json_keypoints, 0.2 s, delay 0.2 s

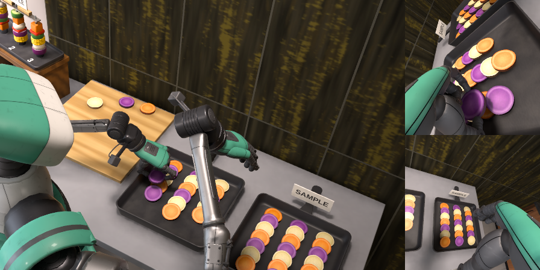R 436 -155 396, 0 0 -100, 100 0 0, 96, tips 15 -12 123, 21 106 124, 4 106 125, -13 107 122, -28 104 102. L 450 147 55, 15 5 -99, -71 70 -7, 31, tips 15 -16 110, 15 -78 111, 6 -45 62, -10 -43 56, -22 -42 51. Base. Camera -120 -788 1278, 44 58 -68, 85 -52 10
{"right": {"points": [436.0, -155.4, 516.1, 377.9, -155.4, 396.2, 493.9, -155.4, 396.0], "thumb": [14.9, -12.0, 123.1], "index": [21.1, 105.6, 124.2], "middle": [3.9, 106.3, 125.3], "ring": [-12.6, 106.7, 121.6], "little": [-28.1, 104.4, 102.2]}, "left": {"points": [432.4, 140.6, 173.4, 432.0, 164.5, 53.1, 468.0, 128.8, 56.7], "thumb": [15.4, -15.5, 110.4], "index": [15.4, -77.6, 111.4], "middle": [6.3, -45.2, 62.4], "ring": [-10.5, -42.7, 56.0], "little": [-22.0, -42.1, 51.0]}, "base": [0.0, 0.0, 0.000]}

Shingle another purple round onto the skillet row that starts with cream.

{"right": {"points": [436.1, -155.5, 516.0, 377.9, -155.4, 396.1, 493.9, -155.4, 395.9]}, "left": {"points": [444.3, 40.8, 172.4, 454.1, 61.0, 53.1, 480.4, 37.2, 56.6], "thumb": [15.5, -20.7, 109.5], "index": [15.9, -72.1, 110.0], "ring": [-10.6, -42.9, 55.6], "little": [-21.6, -42.1, 51.2]}}
